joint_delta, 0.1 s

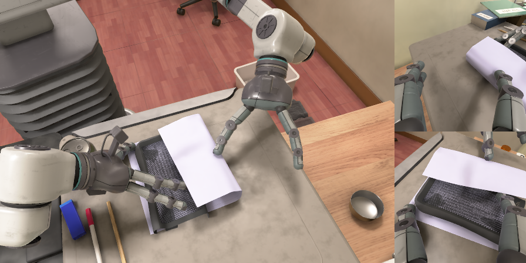R joints 75 26 -84 81 -76 46 -157, 547 113 51, -3 73 -68, 97 18 16, 126, tips 0 -91 137, 12 74 147, -12 102 130. L joints 19 46 -8 94 -92 51 -147, 644 284 86, 60 -60 -53, -74 -66 -8, 126, tips 0 75 145, 12 -74 147, -12 -74 147. Torso joints 186. Camera 876 51 571, -55 27 -79, 51 86 -7

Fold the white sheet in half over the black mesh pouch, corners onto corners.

R496504498507485481497500t500490490i500501500m500500500 L500501500501500500501500t500501500m500501501
